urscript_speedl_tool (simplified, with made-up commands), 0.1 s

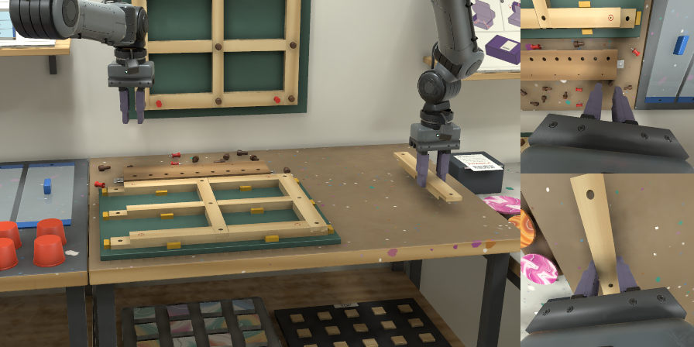R 377 569 1587, 1 100 0, -98 1 -20, 33. L -275 465 1682, 0 100 -1, -100 0 0, 22. Base. Camera 608, 1 33 94, 100 -2 0

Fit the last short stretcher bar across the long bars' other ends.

right: speedl(in_tool([0.022, 0.195, -0.082, 0.00, 0.00, 0.00]), a=5)
right: rq_move(255)
left: speedl(in_tool([0.000, 0.000, 0.000, 0.00, 0.00, 0.00]), a=5)
left: rq_move(196)
set_base([0.000, 0.000, 0.00])
